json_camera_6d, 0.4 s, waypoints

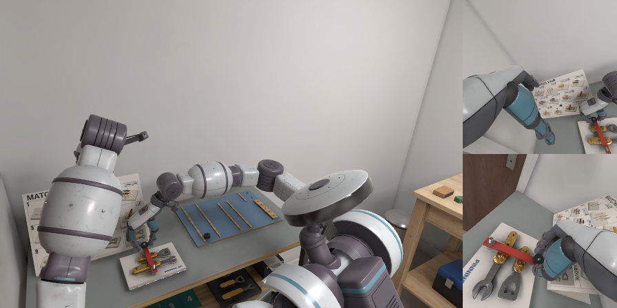R -341 346 1206, -3 91 40, -92 13 -36, 25, tips 21 31 153, 34 79 155, 9 74 155. L -381 69 895, -14 79 60, 70 51 -51, 119, tips 22 14 152, 30 -130 154, 6 -130 154. Base. Camera 884, 3 -92 -40
{"right": {"position": [-0.341, 0.346, 1.206], "rotation": [0.382, 0.385, -0.840, -0.924, 0.127, -0.361], "gripper": 0.025, "thumb": [0.021, 0.031, 0.153], "index": [0.034, 0.079, 0.155], "middle": [0.009, 0.074, 0.155]}, "left": {"position": [-0.381, 0.069, 0.895], "rotation": [0.703, -0.343, 0.623, 0.697, 0.508, -0.506], "gripper": 0.119, "thumb": [0.022, 0.014, 0.152], "index": [0.030, -0.130, 0.154], "middle": [0.006, -0.130, 0.154]}, "base": [0.000, 0.000, 0.000]}

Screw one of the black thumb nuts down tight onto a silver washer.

{"right": {"position": [-0.340, 0.346, 1.207], "rotation": [-0.260, 0.384, -0.886, -0.965, -0.140, 0.223], "gripper": 0.005, "thumb": [0.023, 0.051, 0.148], "index": [0.033, 0.069, 0.152], "middle": [0.008, 0.066, 0.150]}, "left": {"position": [-0.381, 0.070, 0.895], "rotation": [0.702, -0.343, 0.624, 0.697, 0.508, -0.506], "gripper": 0.119, "thumb": [0.022, 0.014, 0.152], "index": [0.030, -0.130, 0.154], "middle": [0.006, -0.130, 0.154]}, "base": [0.000, 0.000, 0.000]}
